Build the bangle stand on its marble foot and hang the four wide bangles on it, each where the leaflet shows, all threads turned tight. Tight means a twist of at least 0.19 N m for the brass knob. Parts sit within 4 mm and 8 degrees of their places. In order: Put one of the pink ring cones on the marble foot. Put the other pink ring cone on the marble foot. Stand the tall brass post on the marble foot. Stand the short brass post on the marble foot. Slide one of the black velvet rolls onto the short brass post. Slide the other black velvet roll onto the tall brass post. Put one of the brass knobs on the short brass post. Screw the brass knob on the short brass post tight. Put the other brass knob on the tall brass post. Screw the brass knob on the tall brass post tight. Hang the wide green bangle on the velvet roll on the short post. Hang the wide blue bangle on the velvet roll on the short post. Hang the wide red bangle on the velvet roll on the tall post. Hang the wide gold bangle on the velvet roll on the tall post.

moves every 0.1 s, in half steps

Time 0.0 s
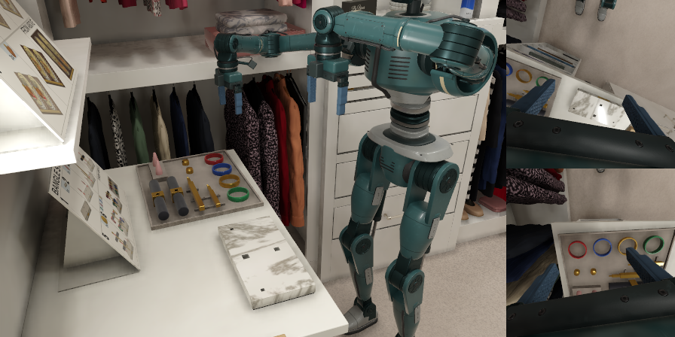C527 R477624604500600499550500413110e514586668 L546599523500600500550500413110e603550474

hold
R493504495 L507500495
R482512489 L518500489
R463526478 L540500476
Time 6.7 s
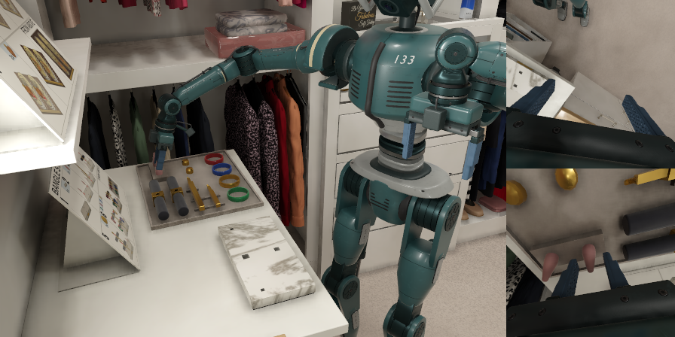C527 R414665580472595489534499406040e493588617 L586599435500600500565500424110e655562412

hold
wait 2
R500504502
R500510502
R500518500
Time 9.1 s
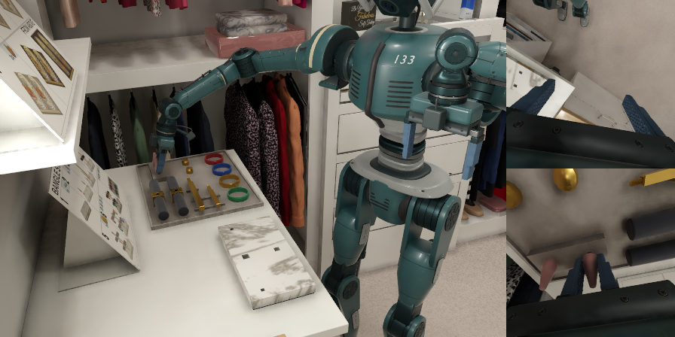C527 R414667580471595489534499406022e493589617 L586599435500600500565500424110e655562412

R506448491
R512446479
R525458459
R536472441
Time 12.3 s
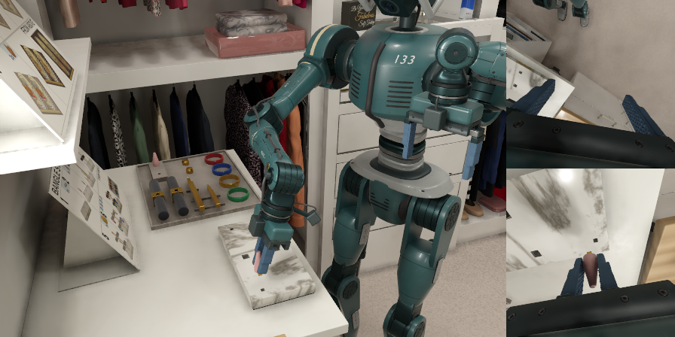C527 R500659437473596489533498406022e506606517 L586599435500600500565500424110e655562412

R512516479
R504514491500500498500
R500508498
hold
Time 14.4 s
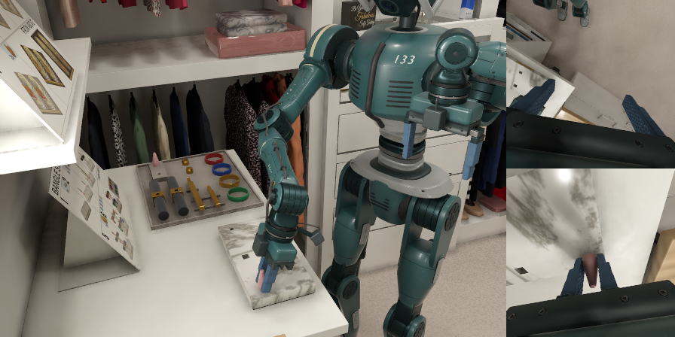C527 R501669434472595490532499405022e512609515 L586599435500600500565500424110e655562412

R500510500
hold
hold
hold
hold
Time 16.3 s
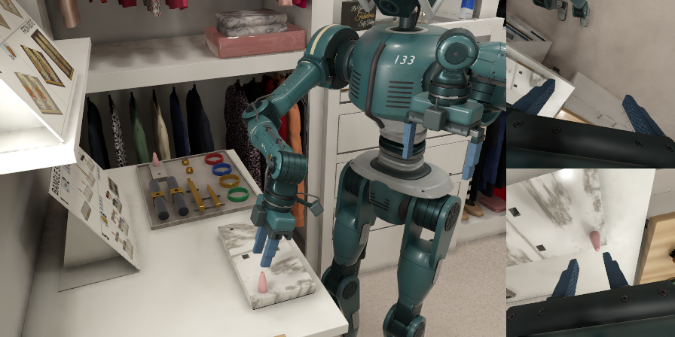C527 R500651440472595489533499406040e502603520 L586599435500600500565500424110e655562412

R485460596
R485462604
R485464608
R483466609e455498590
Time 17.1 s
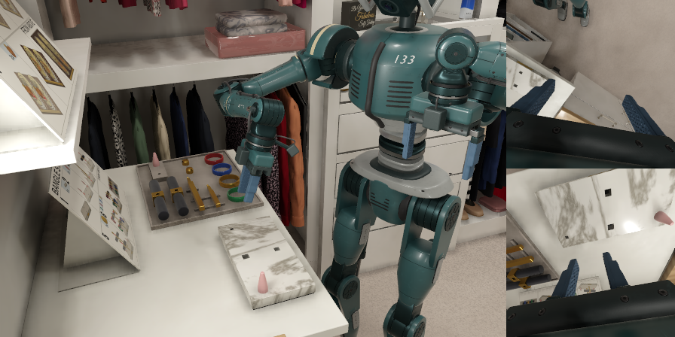C527 R490638484471595489533499406040e481600559 L586599435500600500565500424110e655562412

R445504602502500500500e489486616
R443504600
R443502600
R443502600
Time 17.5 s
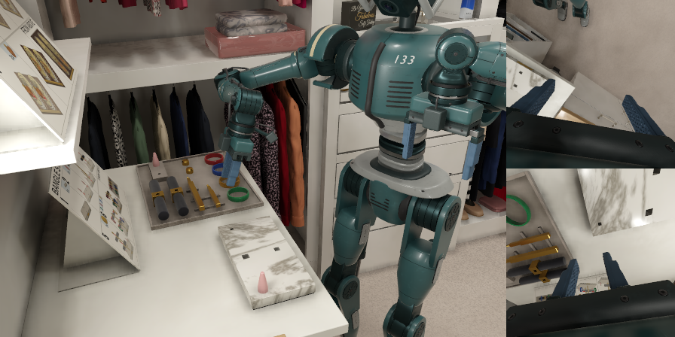C527 R478639505471595489533499406040e480597584 L586599435500600500565500424110e655562412

R445502598
R445502598
R445502598
R443502600502500500500
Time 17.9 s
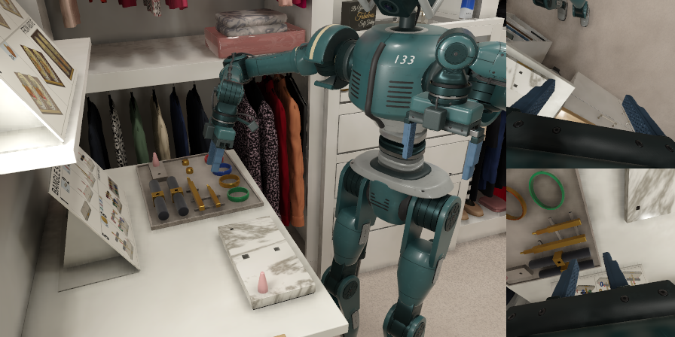C527 R466639526471595489533499406040e486590607 L586599435500600500565500424110e655562412

R445502598
R443502598
R445502598
R445502600
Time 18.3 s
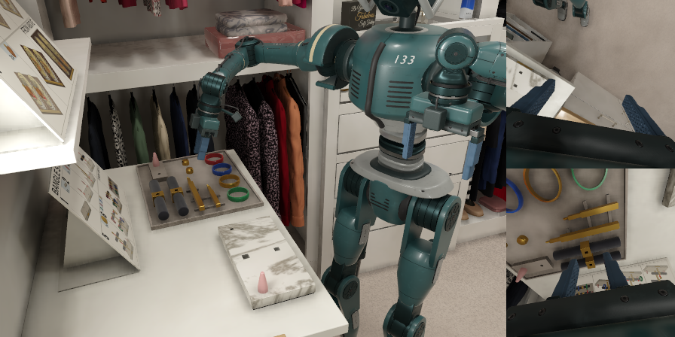C527 R454640547472595490533500406040e496580622 L586599435500600500565500424110e655562412

R445502598
R443504598
R442508592500498500500
R437514587
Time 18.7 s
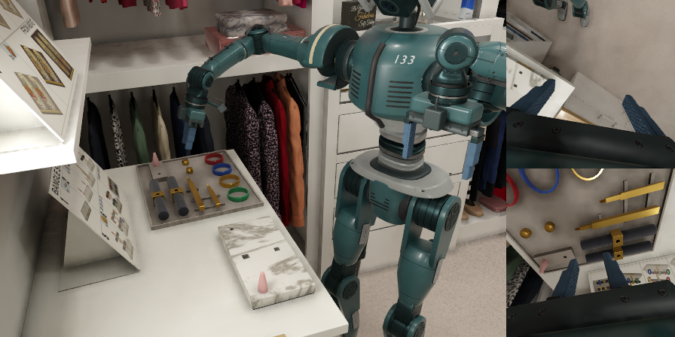C527 R442641567472595489534499406040e504573630 L586599435500600500565500424110e655562412

R429524578
R422534571
R421540565
R419542566
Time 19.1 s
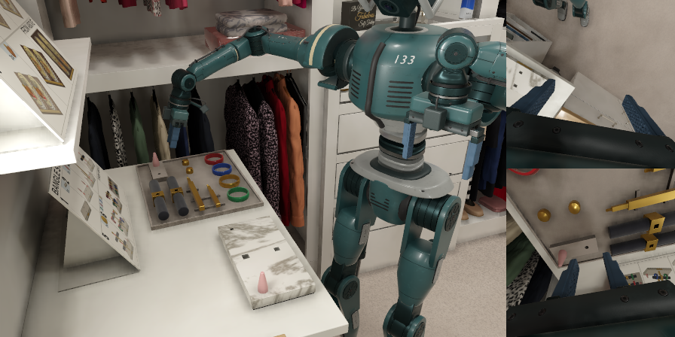C527 R426647583472595489534499406040e502575628 L586599435500600500565500424110e655562412

R420540563
R425538558
R443530545
R462520527
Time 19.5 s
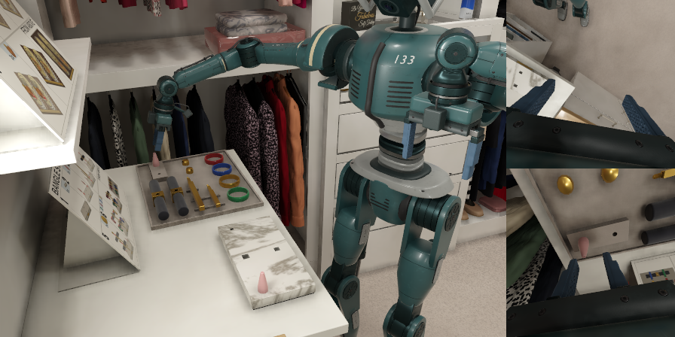C527 R410655595472595489534499406040e495583621 L586599435500600500565500424110e655562412

R482508511
hold
hold
hold
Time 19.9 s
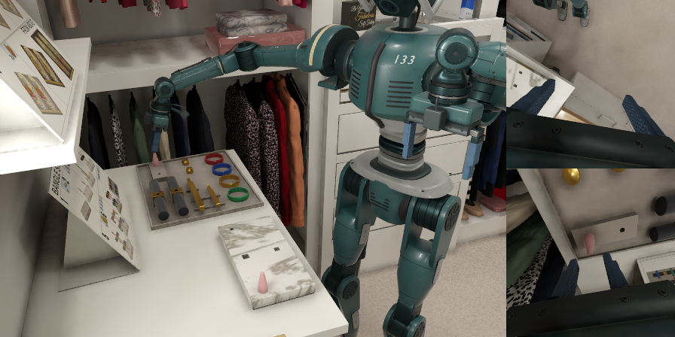C527 R408655597472595489534499406040e494585620 L586599435500600500565500424110e655562412

R500512500
R500524500
R502540498
R502548498
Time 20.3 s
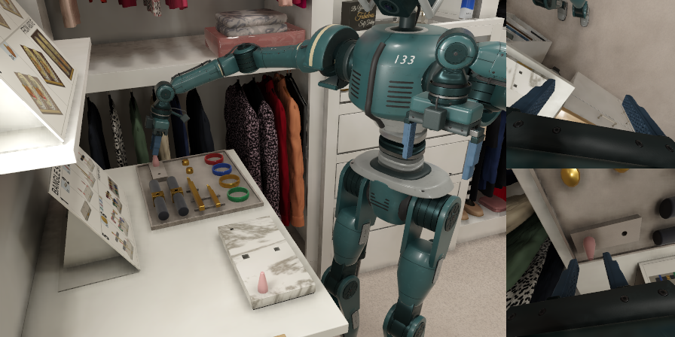C527 R408660596472595489534499406040e493586618 L586599435500600500565500424110e655562412

R500550498
R500544498
R500532500e494510489
R500520500e492504491
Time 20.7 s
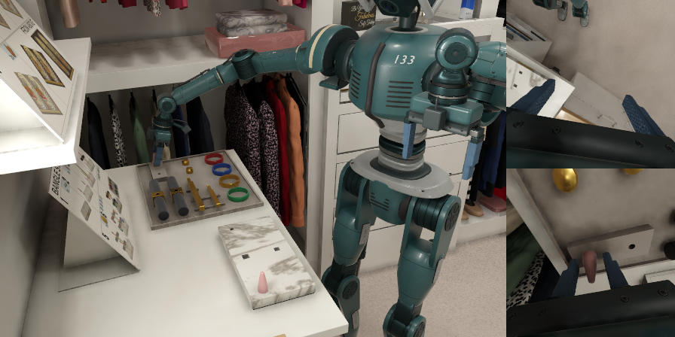C527 R408670596472595489534499406040e492590616 L586599435500600500565500424110e655562412

R498508500500500500500
hold
hold
R502500500500500500460
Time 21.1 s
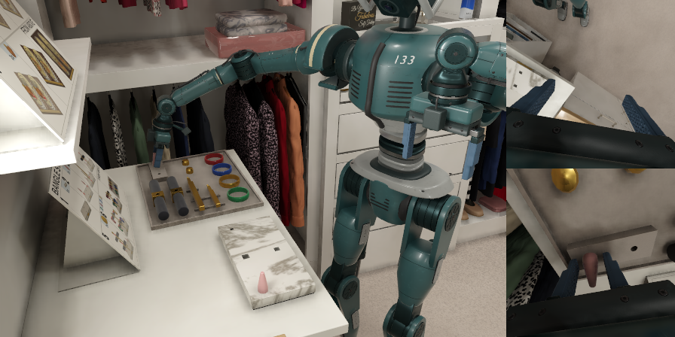C527 R408671596472595489534499406040e492591615 L586599435500600500565500424110e655562412

hold
R500500500
hold
hold
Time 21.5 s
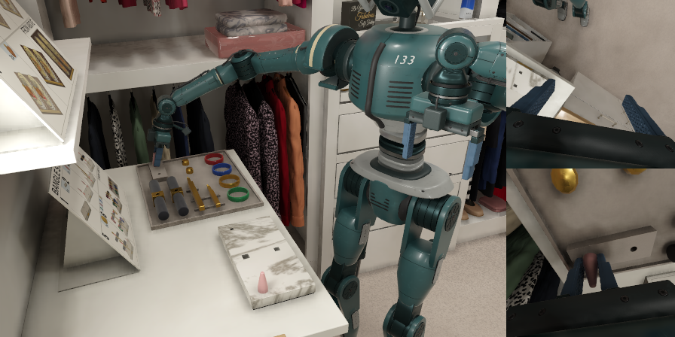C527 R408671596472595489534499406022e492591615 L586599435500600500565500424110e655562412

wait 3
R500490500
R500476500
R500454502
R502438498
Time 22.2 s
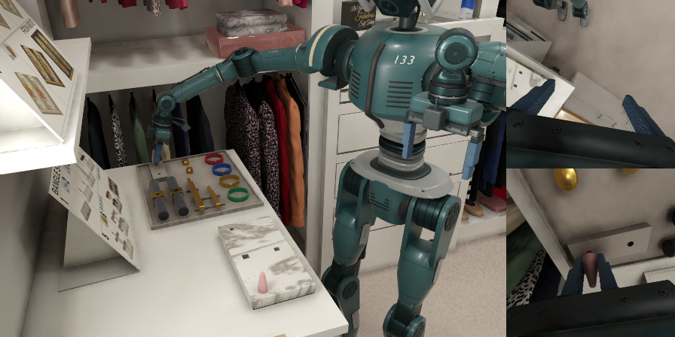C527 R408666596472595489534499406022e493588617 L586599435500600500565500424110e655562412

R510438488500494498500
R519450472502488498500
R535468449504478497500
R550486428505470495500
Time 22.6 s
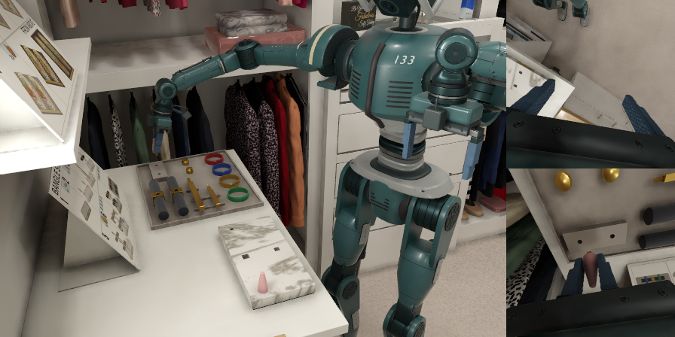C527 R412655590474596488542500409022e495583621 L586599435500600500565500424110e655562412

R560498416505464495500
R563502413503462495500
R563502411501462496500
R563502409501460496500
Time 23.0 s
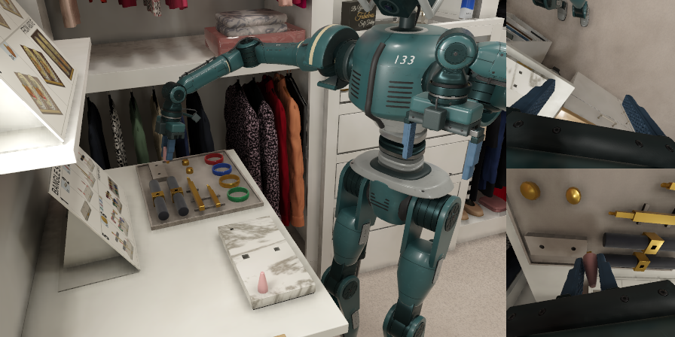C527 R425655572480597485565501424022e496582622 L586599435500600500565500424110e655562412

R563502409501460496500
R563502411501462496500
R565502409502462498500
R565502409500460498500
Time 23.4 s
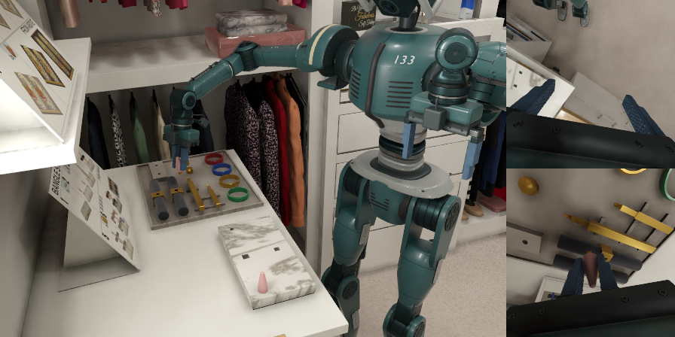C527 R439655553487597482584501446022e493585619 L586599435500600500565500424110e655562412

R563500409499460496500e480514471
R563500409499462496500
R563500411498462498500
R563502411496460499500
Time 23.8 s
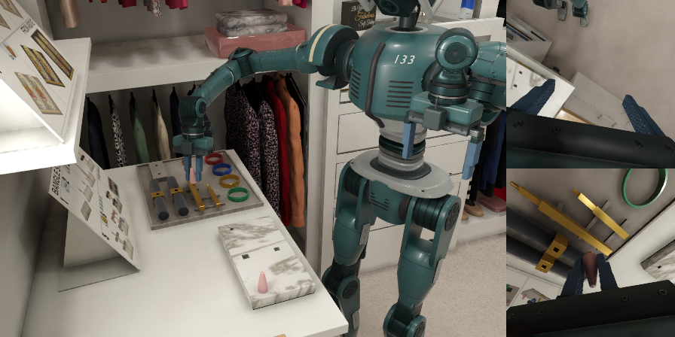C527 R453656534494598479596499472022e489589612 L586599435500600500565500424110e655562412

R563500409496460499500
R561500410496462501500
R563502409496462501500
R565502409494462499500
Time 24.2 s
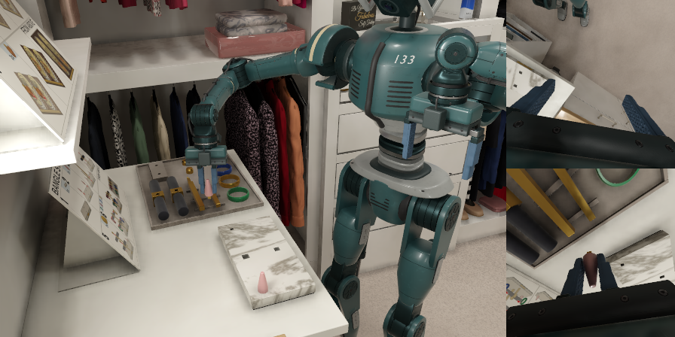C527 R466656515501597475600499501022e485595600 L586599435500600500565500424110e655562412

R563502411494462499500e482522434
R560502416494464501500
R550510428494470501500
R535518449496478501500
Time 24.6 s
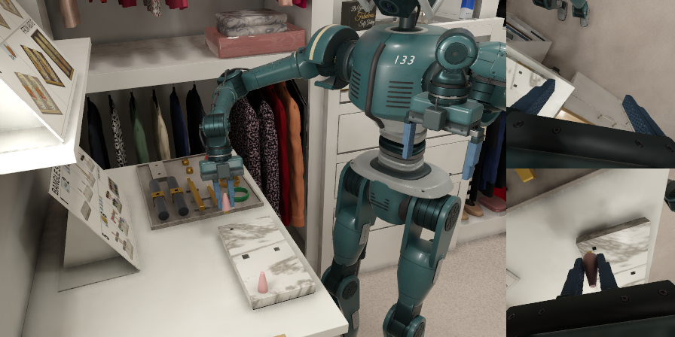C527 R479657497508596473596500527022e482600587 L586599435500600500565500424110e655562412

R519520472496488501500
R508518490498496500500
hold
R500504500
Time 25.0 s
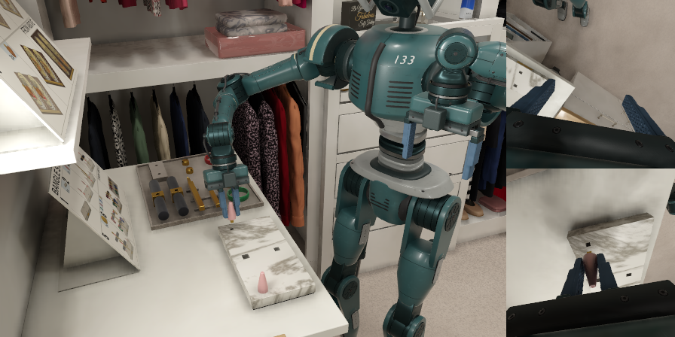C527 R482660493509596472595501532022e482603583 L586599435500600500565500424110e655562412

hold
hold
hold
R500504500
R498506500
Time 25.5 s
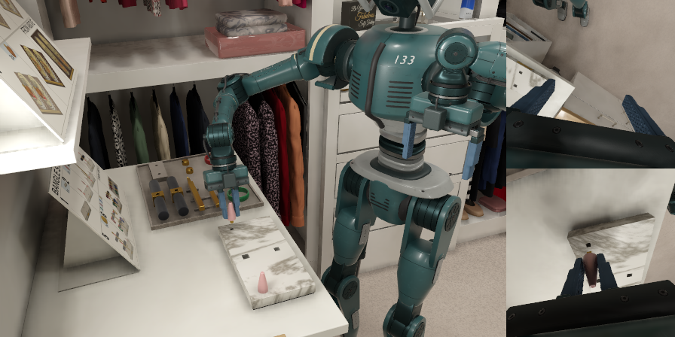C527 R481661493509596472595501532022e482603583 L586599435500600500565500424110e655562412

R498508500
R500510500500498500500
R500510502
R498508502
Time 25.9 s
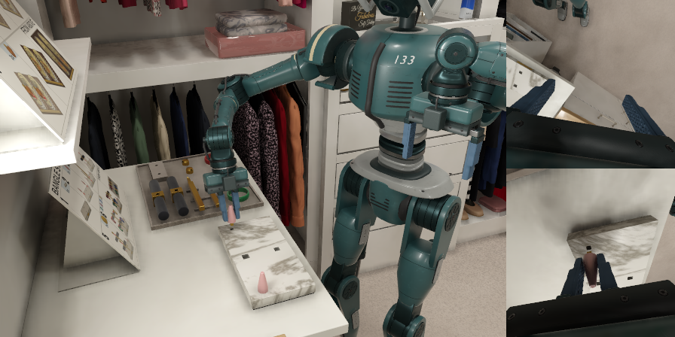C527 R481663493509596472594501533022e482604583 L586599435500600500565500424110e655562412

R498508500
R500510500
R500510500
R498508500
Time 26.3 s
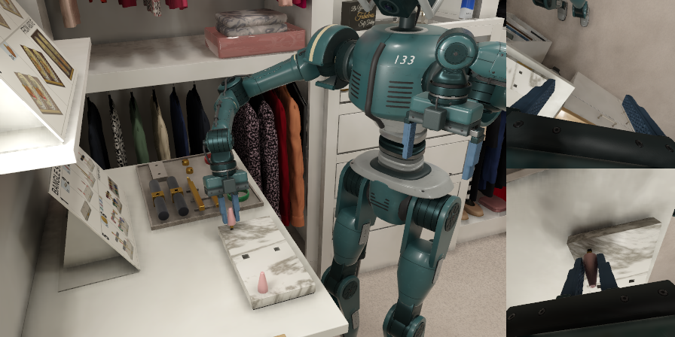C527 R481665494509596472594501533022e483604583 L586599435500600500565500424110e655562412

R498508500
R500510500
R502510500
R500510500
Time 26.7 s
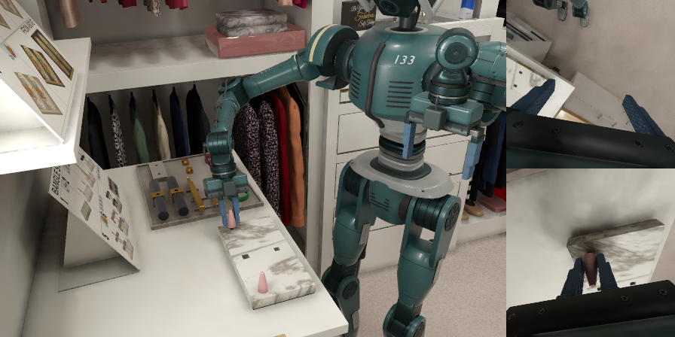C527 R481667494509596472594501533022e483605583 L586599435500600500565500424110e655562412

R500512500
R500510500
R500510500
R498508500
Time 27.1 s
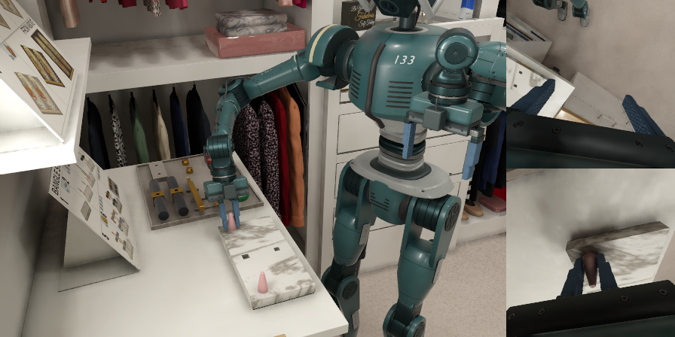C527 R481669494509596472594501533022e483606583 L586599435500600500565500424110e655562412

R500506500502500500500
hold
hold
R500502500500500500513
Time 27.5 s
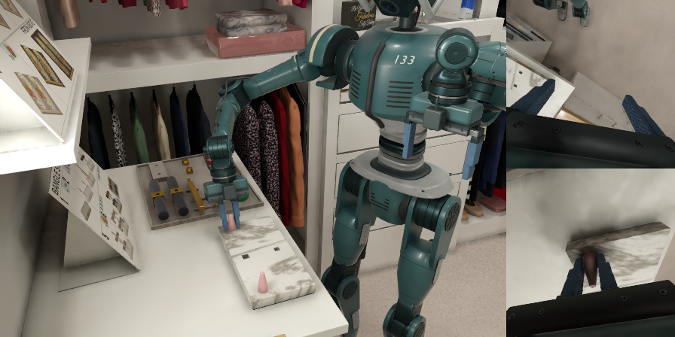C527 R481670493509596473594500533022e483606582 L586599435500600500565500424110e655562412

hold
hold
hold
hold
hold
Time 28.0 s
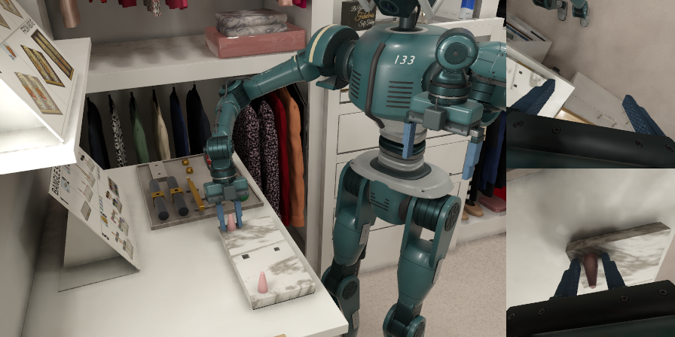C527 R481670494509596473594500533035e483606582 L586599435500600500565500424110e655562412

R500488500
R500474500
R498456500
R498442502500500500495
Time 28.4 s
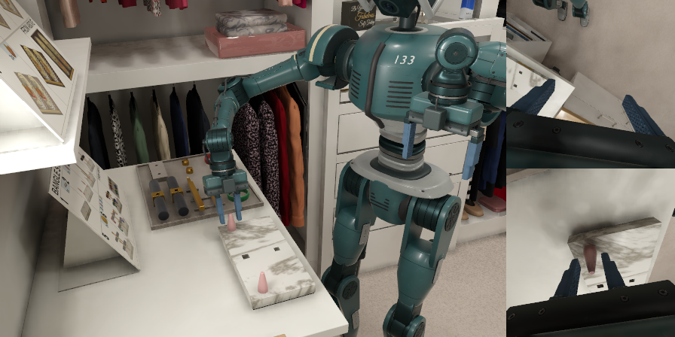C527 R481663494509596472594500533035e483605583 L586599435500600500565500424110e655562412

R496440509498500498500
R488448521496500499500
R474472545491500496500
R458492569487498494500e515472581
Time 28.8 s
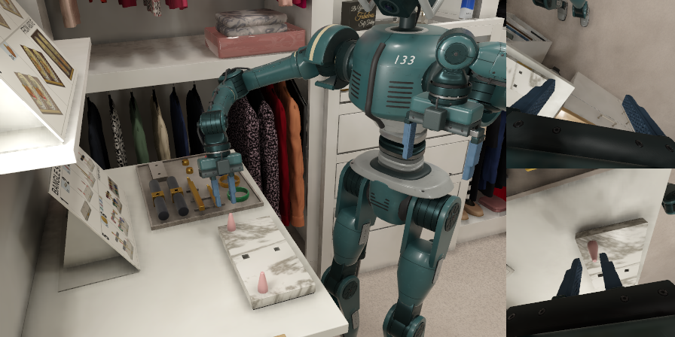C527 R477654500511594468594500533030e483600590 L586599435500600500565500424110e655562412

R448508585482498493500
R447512589480500493500
R446516591480500493500
R445516589480498493500
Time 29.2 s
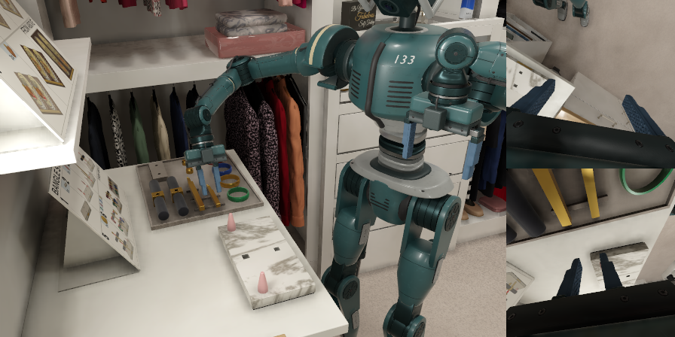C527 R465657519516588455594500534030e488594608 L586599435500600500565500424110e655562412

R443516590480498493500
R443514590482500493500
R447514589482500493500
R452512582483498495500
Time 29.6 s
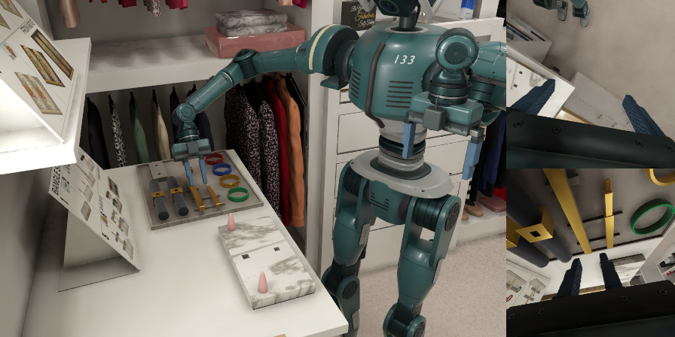C527 R453660538521580444594500534030e493590617 L586599435500600500565500424110e655562412

R463510562485498497500
R475506539491498498500
R489504518496500499500
R497502505
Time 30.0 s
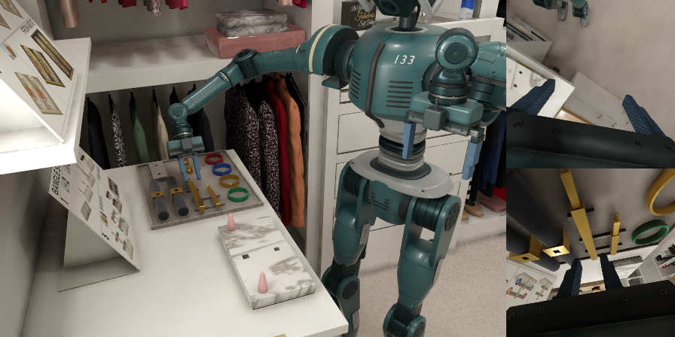C527 R449661546522576439594501535030e494591618 L586599435500600500565500424110e655562412

hold
hold
R502508500
R502518500
R502532502502500500500
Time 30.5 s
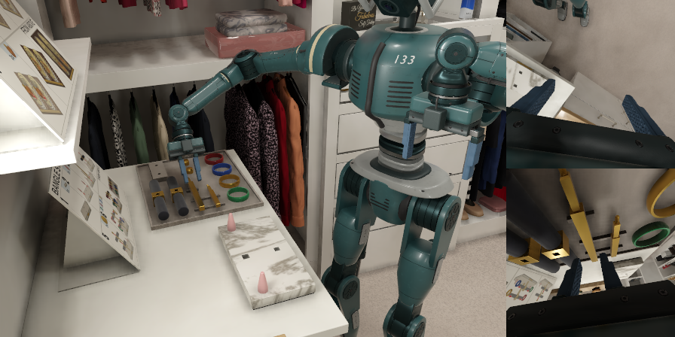C527 R449662546522576439594501535030e494592618 L586599435500600500565500424110e655562412

R502540502
R502542500e496514489
R500538500
R498528500
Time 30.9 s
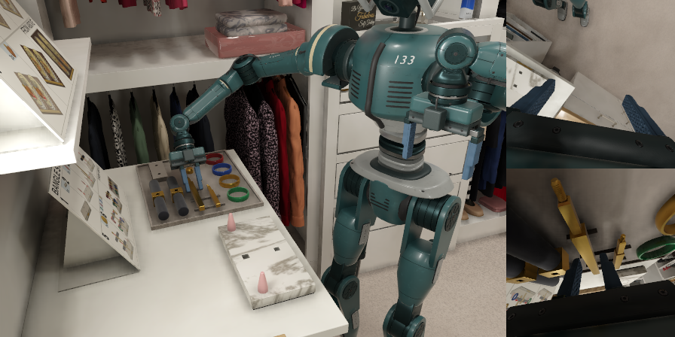C527 R449671546522576439594501535030e493595615 L586599435500600500565500424110e655562412

R500518500500502500500
R500508500
R500502500
hold
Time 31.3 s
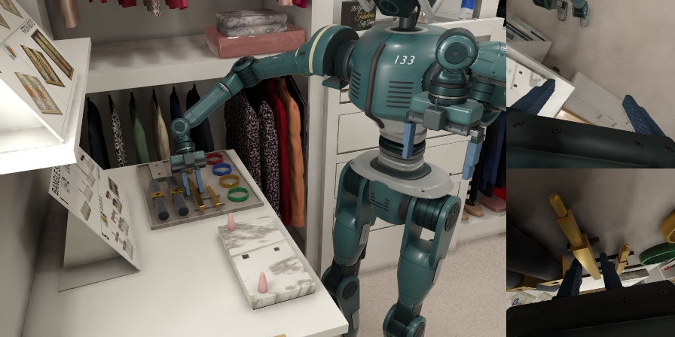C527 R449673546522576439594501534030e493596615 L586599435500600500565500424110e655562412

R500500500500500500470
hold
hold
hold
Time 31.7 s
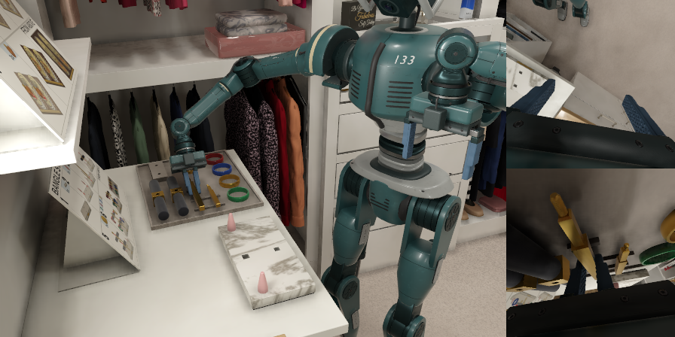C527 R449673546522576439594501534016e493596615 L586599435500600500565500424110e655562412

hold
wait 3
R500492500
R500484500
R500468500
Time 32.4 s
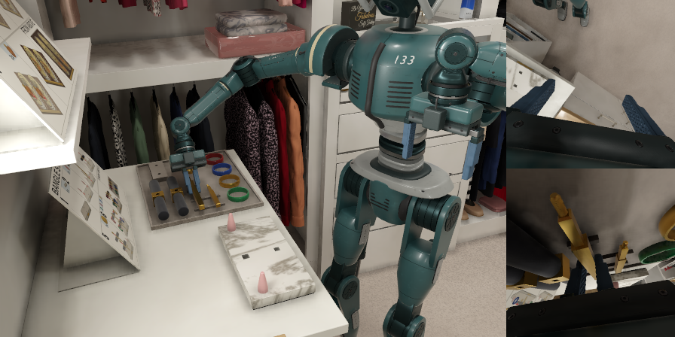C527 R449672546521576439594501534015e493596615 L586599435500600500565500424110e655562412

R502456498
R501444496501498504500
R504442491499496506500
R509444480498494513500
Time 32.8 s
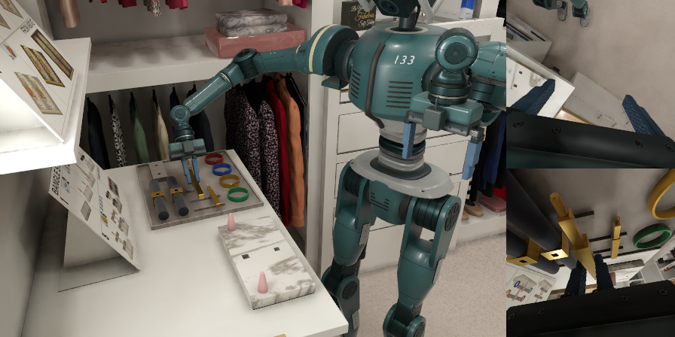C527 R450661545520577440594503535015e494590619 L586599435500600500565500424110e655562412

R515452471498490521500
R519460462499488527500
R522466455500486531500
R522470451500484535500
